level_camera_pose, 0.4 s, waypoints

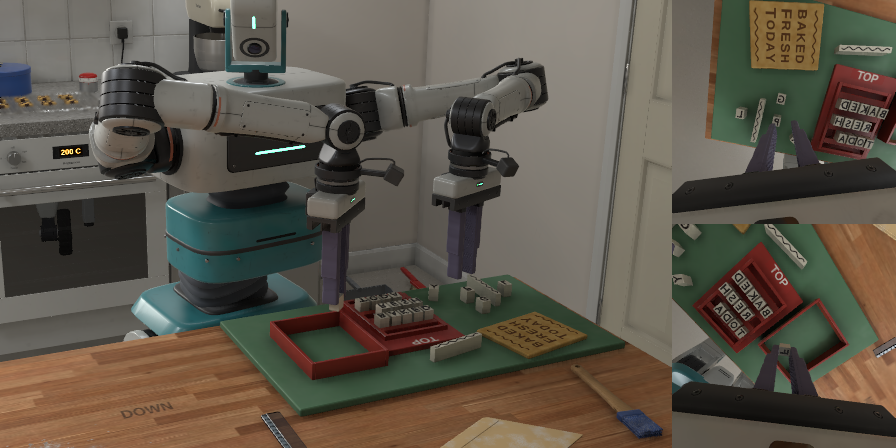R 12 588 1446, -1 100 0, -35 -1 -94, 20. L 226 602 1604, 0 100 -1, -68 -1 -73, 28. Base. Camera 677, 1 31 95, 100 -2 0
R503647611499600500465499406020 L557651651500600499432499427028 B500500500

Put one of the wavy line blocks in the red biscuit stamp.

R516647622500600500534500406019 L568652659500600500408500460026
